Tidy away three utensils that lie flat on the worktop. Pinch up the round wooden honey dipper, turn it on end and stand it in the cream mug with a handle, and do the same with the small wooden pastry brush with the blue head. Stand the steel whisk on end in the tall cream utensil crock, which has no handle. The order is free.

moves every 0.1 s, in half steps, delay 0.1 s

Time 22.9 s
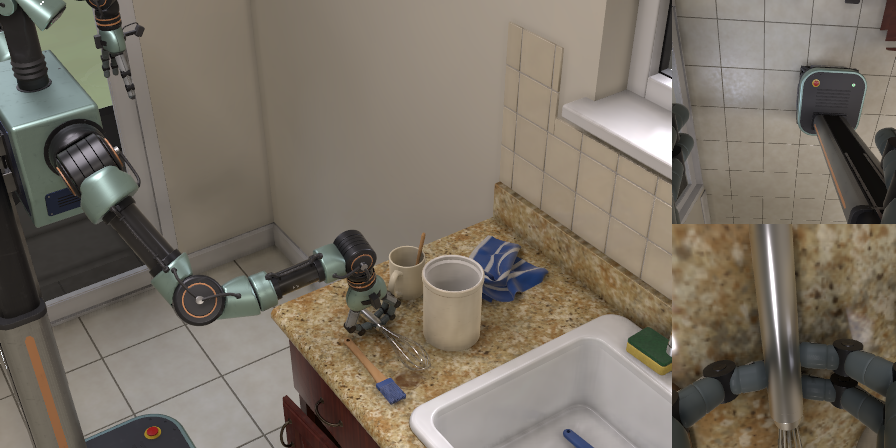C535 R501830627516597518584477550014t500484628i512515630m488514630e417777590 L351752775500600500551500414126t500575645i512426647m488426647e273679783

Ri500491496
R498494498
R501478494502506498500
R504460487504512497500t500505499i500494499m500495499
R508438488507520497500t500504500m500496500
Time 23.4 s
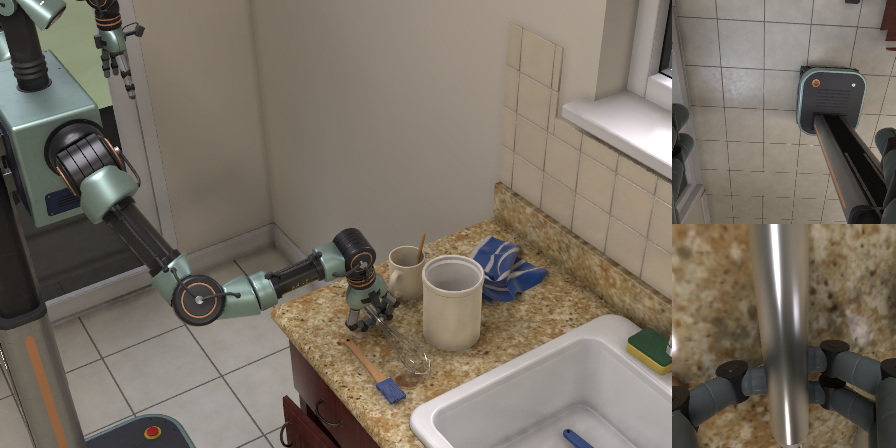C535 R502827626517597518585476548000t500492624i512506626m488506626e417777589 L351752775500600500551500414126t500575645i512426647m488426647e273679783

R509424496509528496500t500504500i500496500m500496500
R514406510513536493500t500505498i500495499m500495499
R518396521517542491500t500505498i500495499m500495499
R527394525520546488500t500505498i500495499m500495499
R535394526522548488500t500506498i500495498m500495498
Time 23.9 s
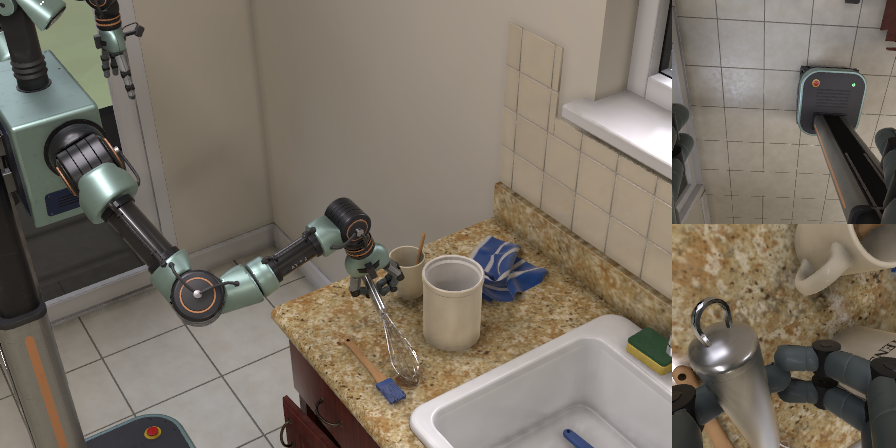C535 R506805628529593522593467517000t500495625i512502628m488503627e419769581 L351752775500600500551500414126t500575645i512426647m488426647e273679783

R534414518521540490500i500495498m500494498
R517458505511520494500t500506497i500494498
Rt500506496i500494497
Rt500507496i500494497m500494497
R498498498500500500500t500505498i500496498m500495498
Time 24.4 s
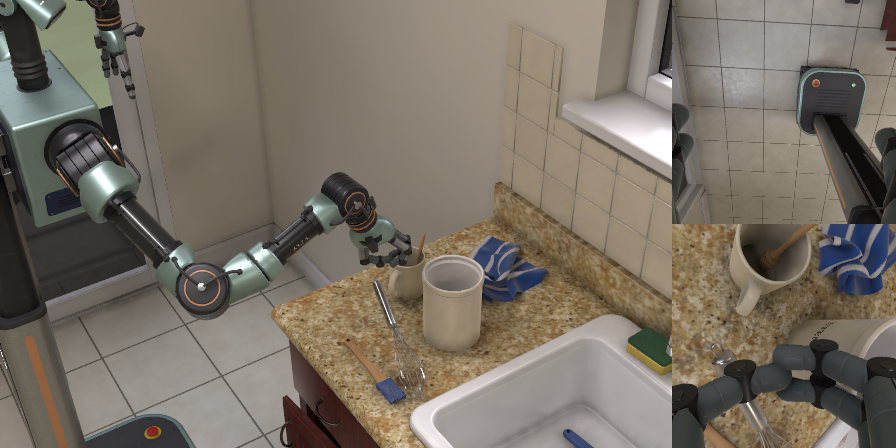C535 R512791631540589524592461492000t500496626i512502629m488502628e423765581 L351752775500600500551500414126t500575645i512426647m488426647e273679783

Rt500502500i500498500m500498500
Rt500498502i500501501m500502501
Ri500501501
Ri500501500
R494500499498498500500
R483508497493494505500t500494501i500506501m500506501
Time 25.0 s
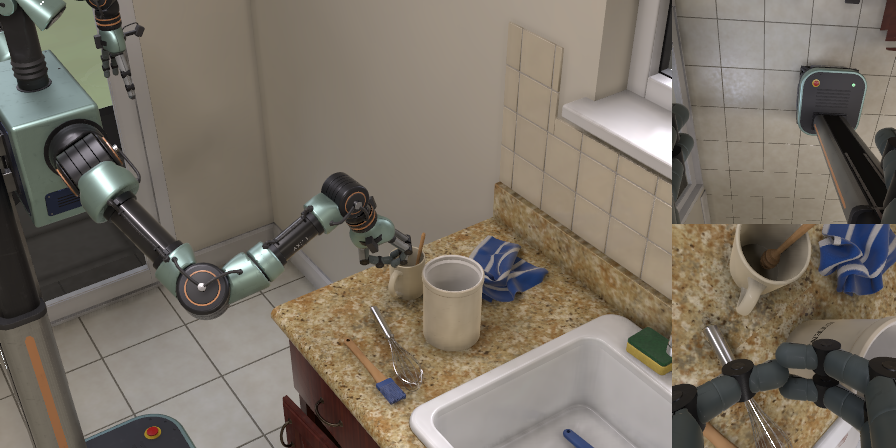C535 R512791631539589524592461492000t500494628i512503630m488504630e423765581 L351752775500600500551500414126t500575645i512426647m488426647e273679783

R471518495484490513500t500486502i500515501m500515501
R466534492479486518500t500482502i500519500m500519501
R468548490475482521500t500486501i500515500m500515500
R471558485474482523500
R476562482472482526500i500504500
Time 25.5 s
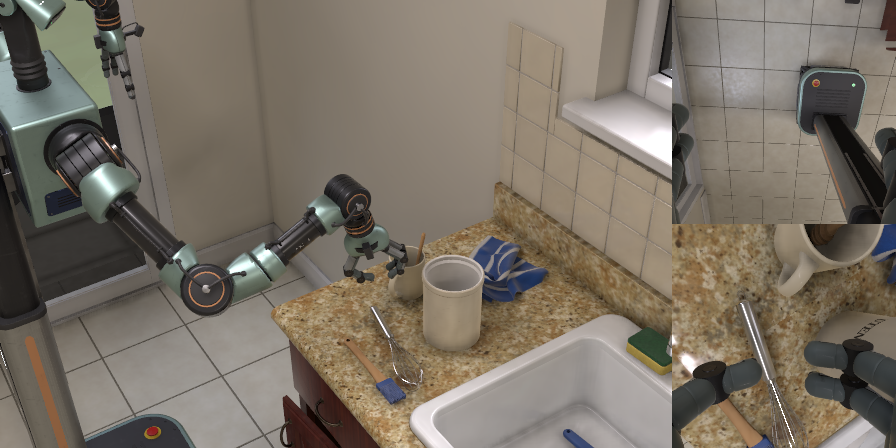C535 R505800629524596513596475509029t500476631i512522631m488522631e423769586 L351752775500600500551500414126t500575645i512426647m488426647e273679783

R490558478474482523500
R501554475478484522500t500500499
R512548477481488520500
R515538485486492515500
R511520492
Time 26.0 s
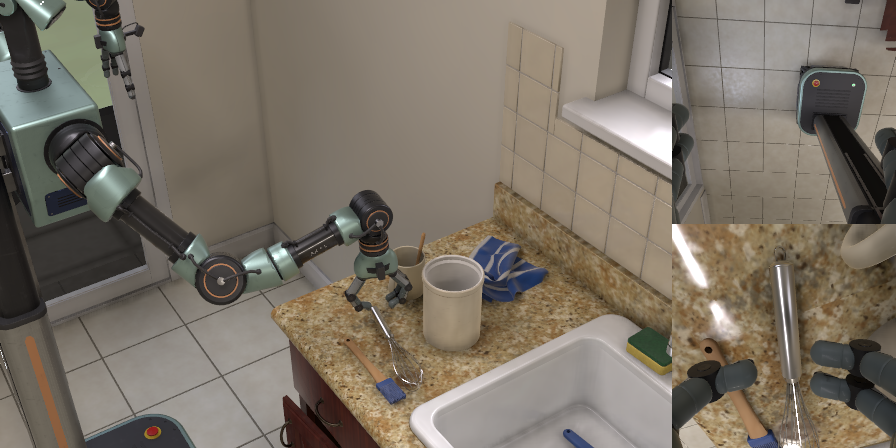C535 R504815623503600495597498525033t500474629i512524631m488524631e427773601 L351752775500600500551500414126t500575645i512426647m488426647e273679783

R501504496498498500500
R497498496
hold
R498502498
R500522498
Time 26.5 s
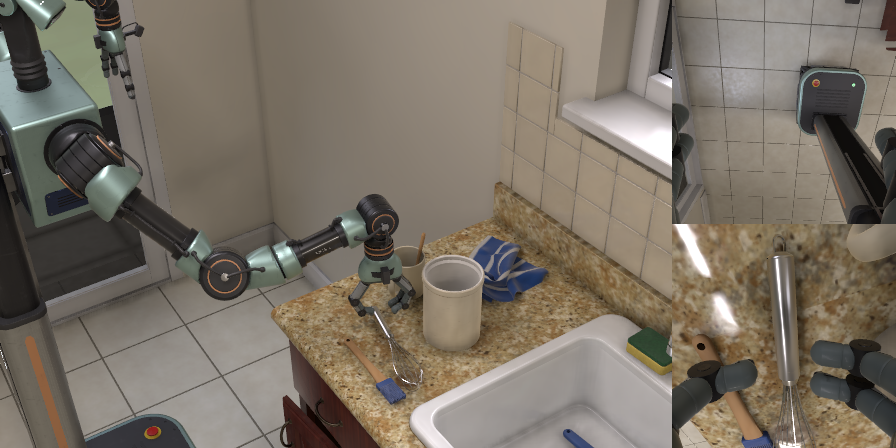C535 R505817622502600494596500526033t500474629i512524631m488524631e429773604 L351752775500600500551500414126t500575645i512426647m488426647e273679784

R500542498498498500500
R498548498498496498500
R498546498500496498500
R497536496
R497528496
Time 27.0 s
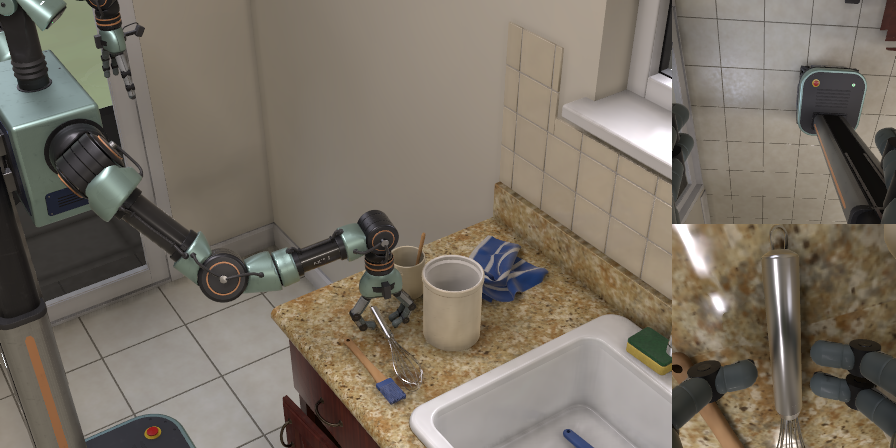C535 R505828622502600493596500528033t500474629i512524631m488524631e427775606 L351752775500600500551500414126t500575645i512426647m488426647e273679783

R498514498
hold
hold
Rt500505500i500495500m500495500
hold
Ri500495500m500495500
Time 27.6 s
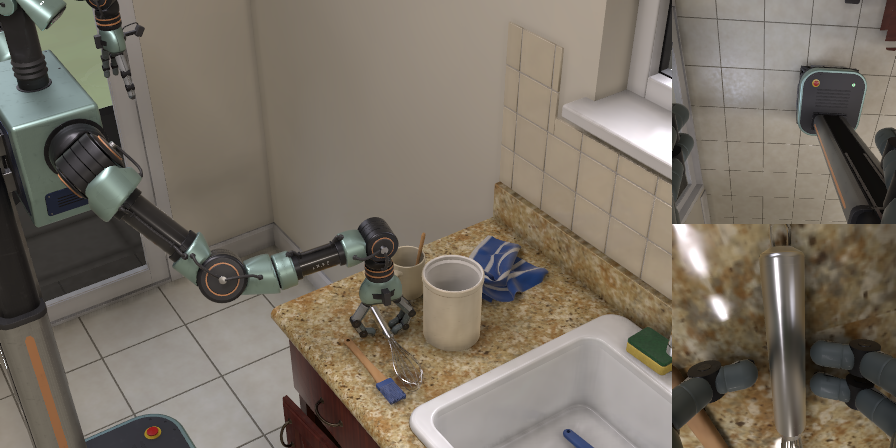C535 R505831622502600493596500528031t500476629i512524631m488523631e426776606 L351752775500600500551500414126t500575645i512426647m488426647e273679783

Rt500503500i500495500m500495500
Ri500495500m500495500
Rt500503500i500495500m500495500
Rt500503500i500495500m500495500
Rt500504500i500495500m500495500
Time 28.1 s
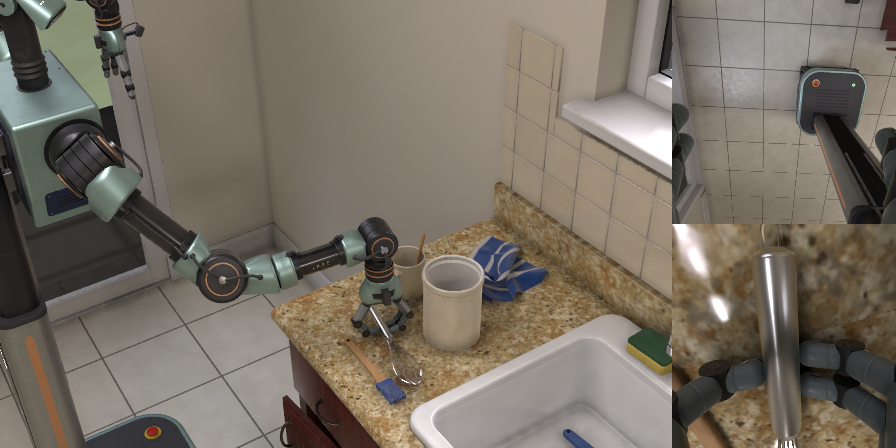C535 R505831622502600493596500528018t500481630i512516631m488516631e426776606 L351752775500600500551500414126t500575645i512426647m488426647e273679783

Rt500501499i500498499m500498499
Rt500505496i500495497m500495497
Rt500510494i500492495m500492495
Rt500511493i500492495m500492495
Rt500512494i500491495m500491495
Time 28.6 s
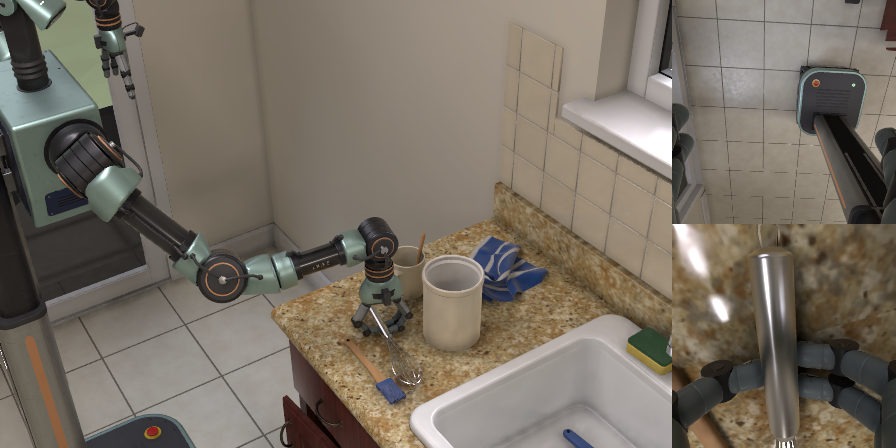C535 R505831622502600493596500528013t500482629i512513630m488513630e426776606 L351752775500600500551500414126t500575645i512426647m488426647e273679783

Ri500491496m500491496
Rt500511495
hold
hold
R495480505502502498500
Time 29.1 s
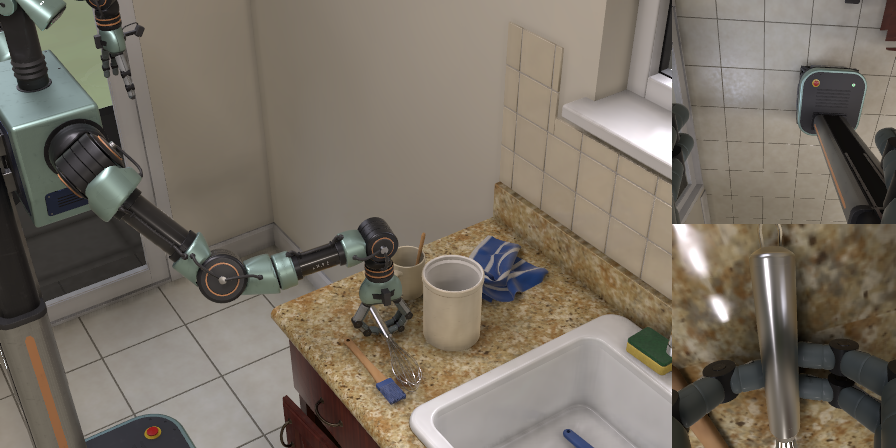C535 R505831622502600493596500528012t500483629i512513630m488513630e426776606 L351752775500600500551500414126t500575645i512426647m488426647e273679783

R490462510501504494500
R484442513502508491500
R483430515504514489500
R492410522511522484500
R503400528517530481500
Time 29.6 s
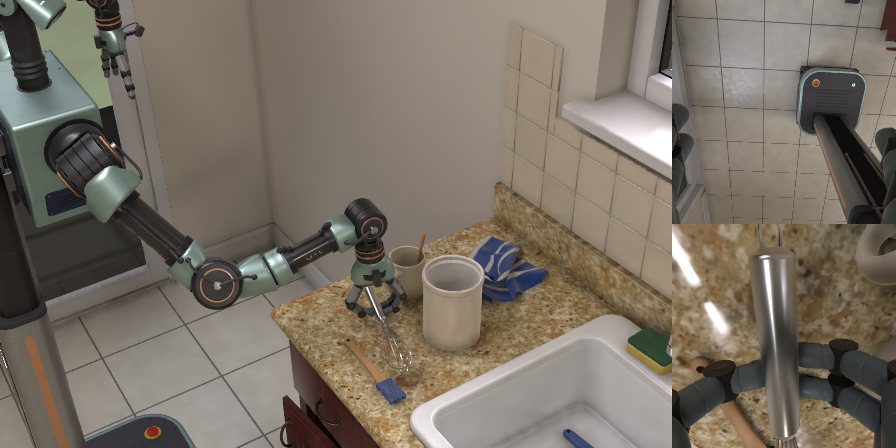C535 R503818625510599495598492521012t500483629i512513630m488513630e424776602 L351752775500600500551500414126t500575645i512426647m488426647e273679783

R521392527521536480500
R537394522525538481500
R552390515529540480500
R557396510531540480500
R564402504533538480500
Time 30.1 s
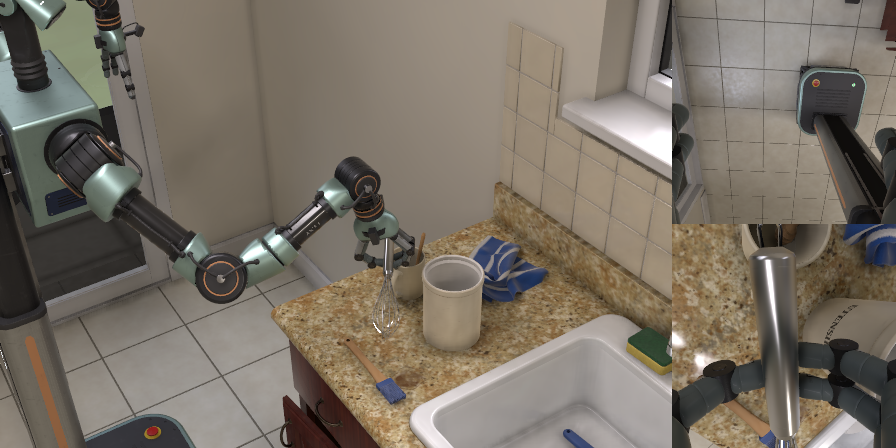C535 R512790632528595510595473483012t500483629i512513630m488513630e429769597 L351752775500600500551500414126t500575645i512426647m488426647e273679783

R567406502533538480500
R571408499533536482500
R575408498535536481500
R574410494537536481500
R572414493535534479500
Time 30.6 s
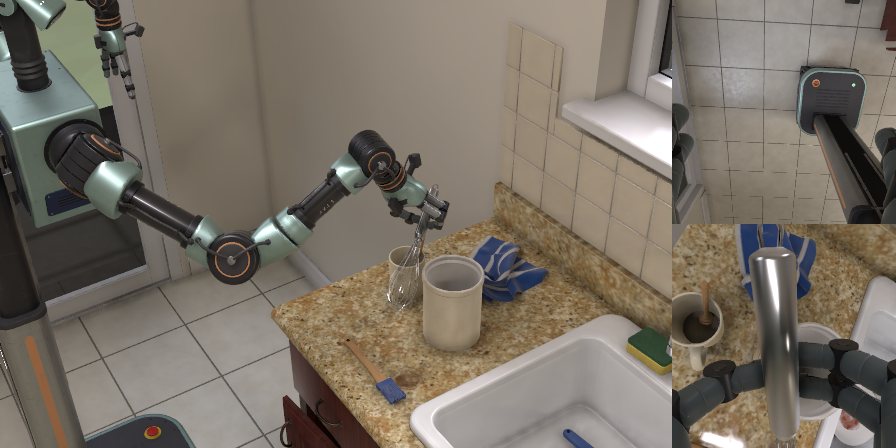C535 R532766632550583524577470444012t500483629i512513630m488513630e437758598 L351752775500600500551500414126t500575645i512426647m488426647e273679783

R571416491537534479500
R570424491537534481500
R570432491537534481500
R566442494537532479500
R560456493535528479500
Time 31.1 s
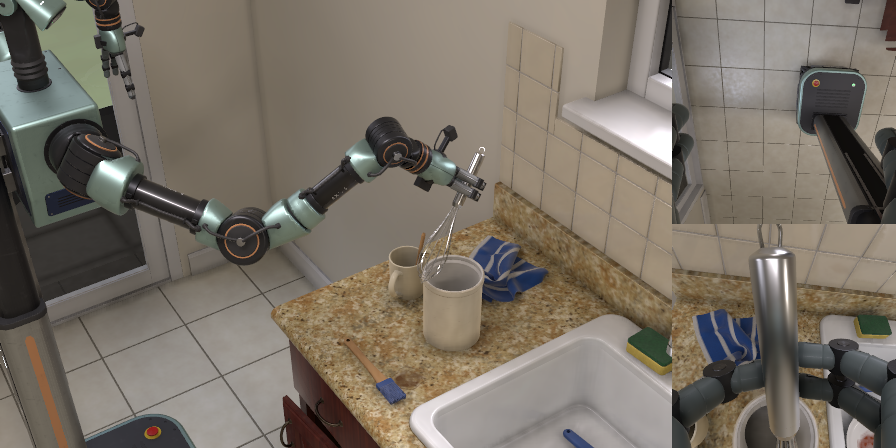C535 R552746630571564531552483416012t500483629i512513630m488513630e442749602 L351752775500600500551500414126t500575645i512426647m488426647e273679783

R553466492531526482500
R542476494526520485500
R532482496520516488500
R516490497511510494500
hold
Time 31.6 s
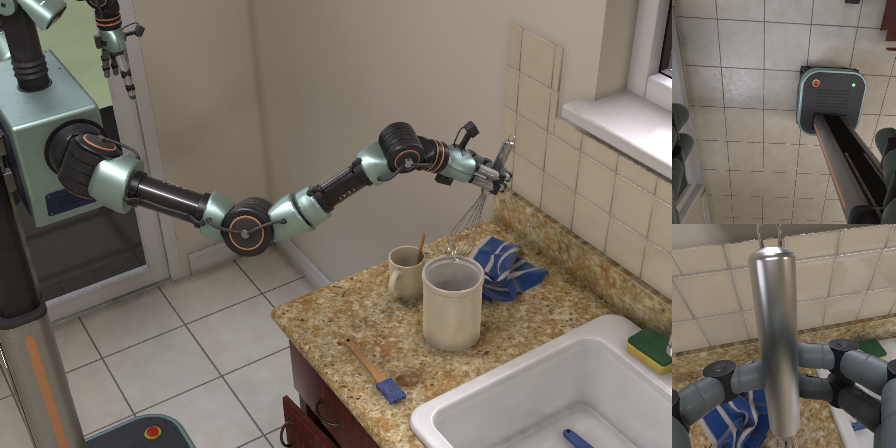C535 R565738628584546529533500406012t500483629i512513630m488513630e444746605 L351752775500600500551500414126t500575645i512426647m488426647e273679783

R496498501500500498500
hold
hold
R490520492503500493500
R484546489504500489500
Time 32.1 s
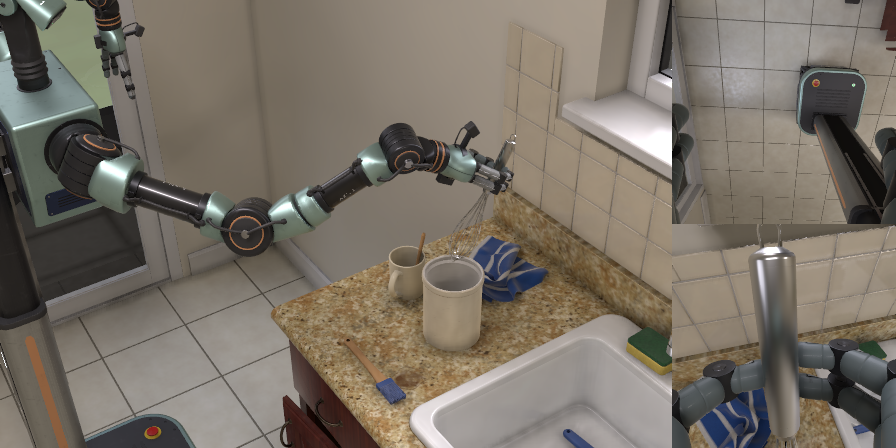C535 R565738628584545529533500405012t500483629i512513630m488513630e444747606 L351752775500600500551500414126t500575645i512426647m488426647e273679783

R479570488504500489500
R478578490
R478586494502500498500
R479590496
R479588496
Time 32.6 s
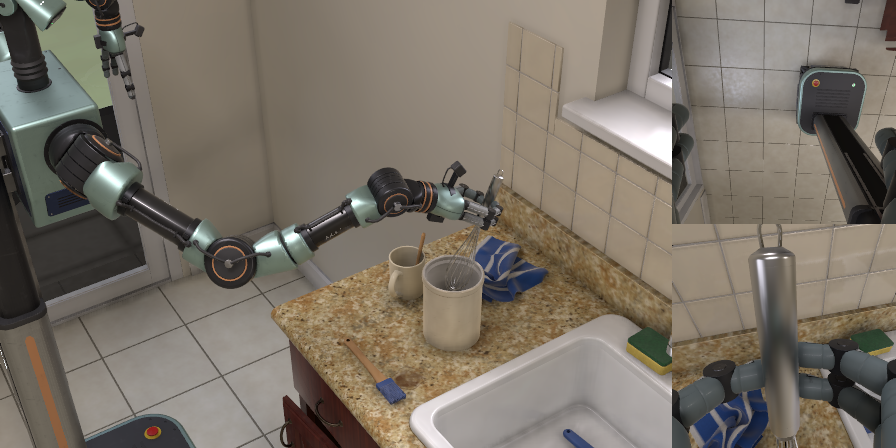C535 R560759626587539530532500405012t500483629i512513630m488513630e435759596 L351752775500600500551500414126t500575645i512426647m488426647e273679783

R481580495
R483570495
R485556497
R487546498
R490534500t500508496i500493497m500492496
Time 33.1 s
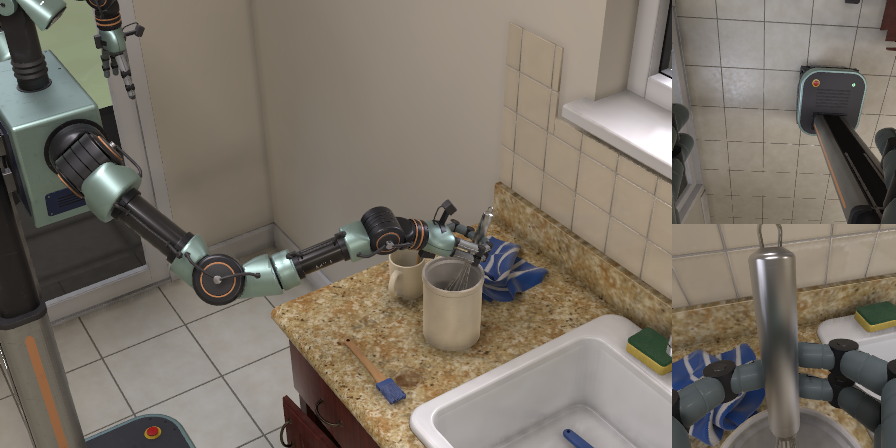C535 R556778625587539530532500405012t500483629i512513630m488513630e428767592 L351752775500600500551500414126t500575645i512426647m488426647e273679783

R492518500t500503499i500498499m500497499
R496506499t500499500i500501500m500501500
Rt500498500i500502500m500502500
Rt500497500i500503500m500503500
Rt500496500i500504500m500504500
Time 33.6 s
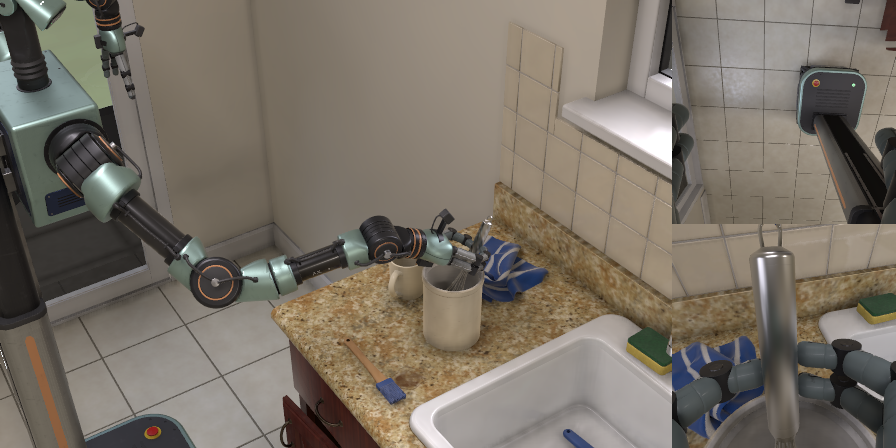C535 R556782625587539530532500405017t500481630i512515631m488515631e427768592 L351752775500600500551500414126t500575645i512426647m488426647e273679783

Rt500489500i500512500m500513500
Rt500490501i500513500m500513500
hold
Rm500504500
hold
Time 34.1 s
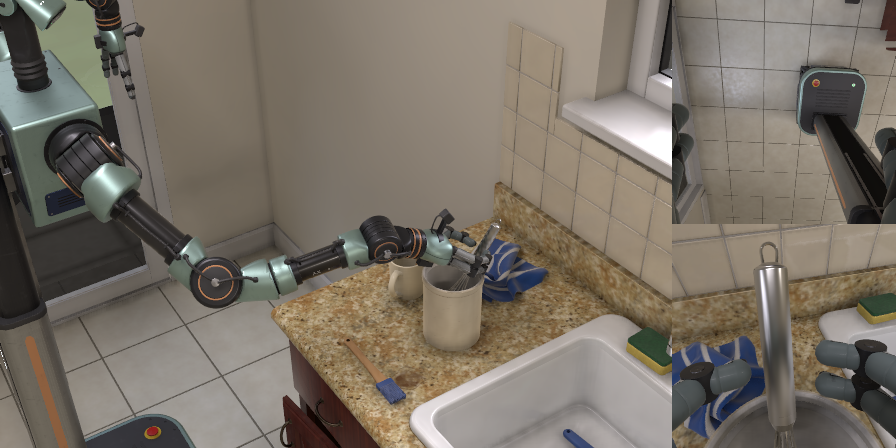C535 R556782625587539530532500405041t500470630i512528631m488528631e427768592 L351752775500600500551500414126t500575645i512426647m488426647e273679783

Rt500500499
R487492494500502502500
R473484489503504507500
R457482478507508515500
R444480464508512521500
R434488453511518526500
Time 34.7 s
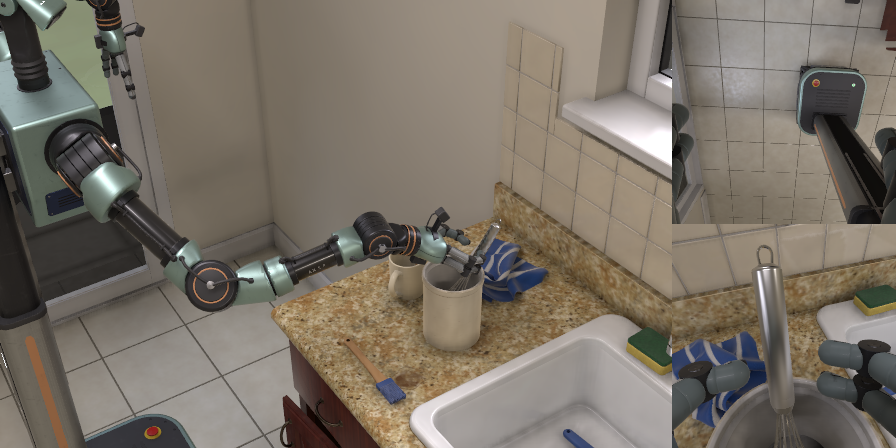C535 R551780623586543528529504404042t500469629i512529631m488529631e425767586 L351752775500600500551500414126t500575645i512426647m488426647e273679783

R428494444514524532500
R430506440515530536500
R429512438514532540500t500502500i500499500m500499500
R430520444514534540500t500506500i500495500m500495500
R433526449513536538500
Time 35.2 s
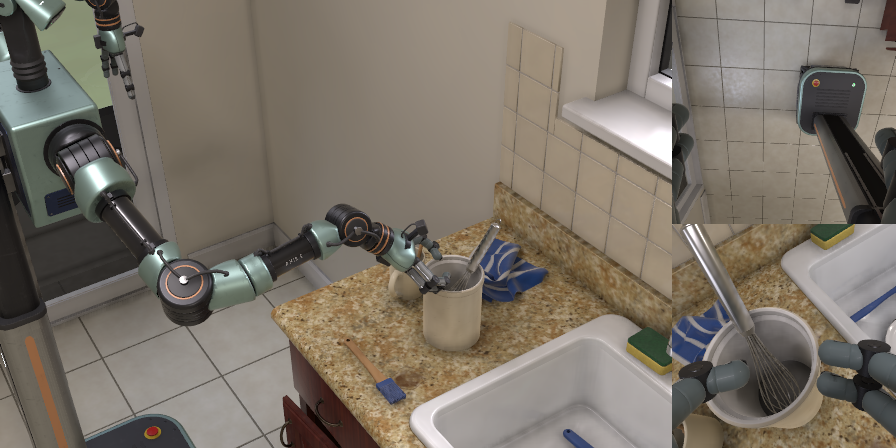C535 R533781608575564516503520402042t500470629i512529631m488529631e417751566 L351752775500600500551500414126t500575645i512426647m488426647e273679783

R439534455513538538500t500501500i500499500m500499500
R441538458511538539500t500504498i500497498m500497498
R444544460511538539500t500499500i500498500m500499500
R448548463511540537500t500503499i500495499m500495499
R453554468511540537500t500498501i500501501m500501501
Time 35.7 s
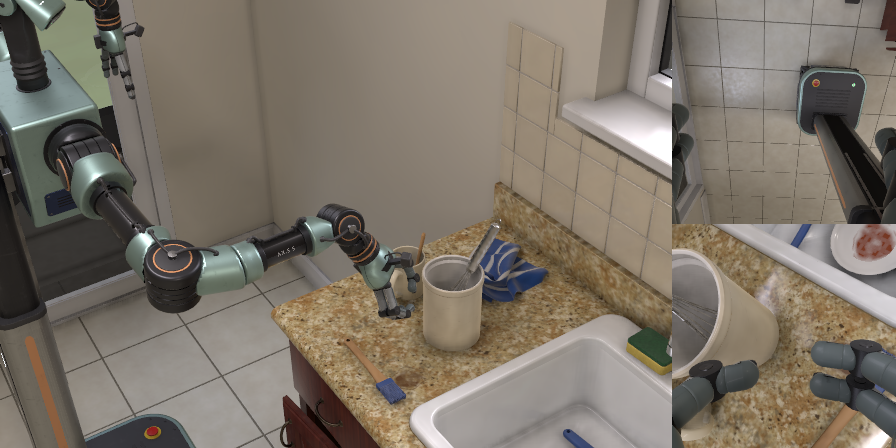C535 R518791597553585503463526411031t500476628i512524630m488524630e416738559 L351752775500600500551500414126t500575645i512426647m488426647e273679783

R457558476511540537500t500503500i500498500m500498500
R460558481509538535500t500500501i500501501m500501501
R463560485509540535500
R467556488508538533500i500501500
R473548489506532529500t500499500m500501500
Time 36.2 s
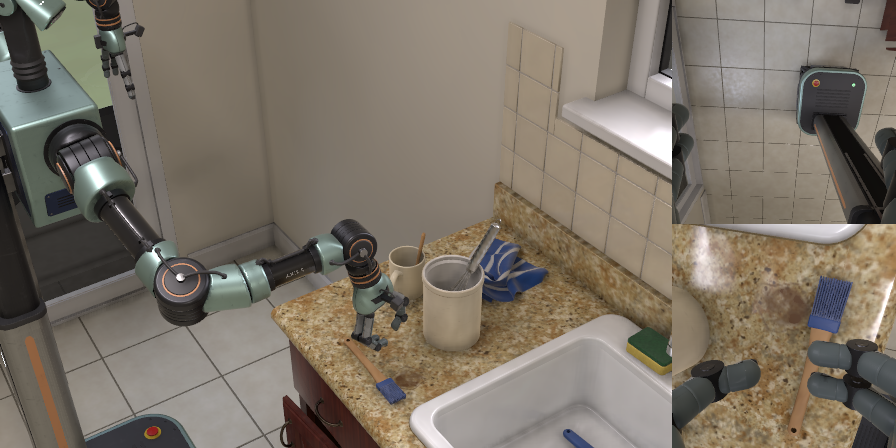C535 R506807590523597498427515434029t500476629i512523631m488523631e417753567 L351752775500600500551500414126t500575645i512426647m488426647e273679783

R478540490505526526500
R480532492504522522500
R485520495503516514500
R491508498
hold
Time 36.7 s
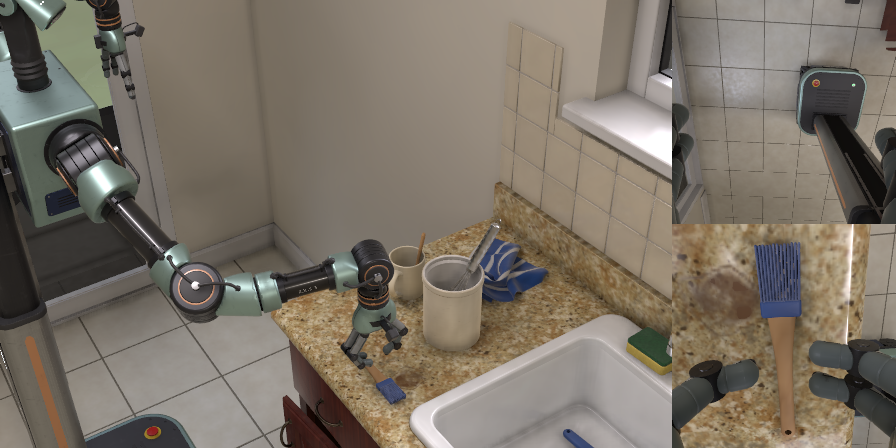C535 R501817588501600500412501453031t500475629i512523631m488523631e421761576 L351752775500600500551500414126t500575645i512426647m488426647e273679783

R498496500498500500500
R498496500
hold
hold
R498512502
